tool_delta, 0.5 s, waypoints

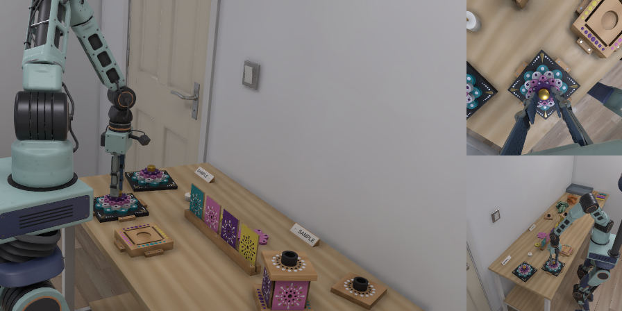R -285 651 1488, -2 100 0, -5 0 -100, 34. Base. Camera 723, 3 33 94, 99 -10 0

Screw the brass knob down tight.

R500501478500500499546 B500500500
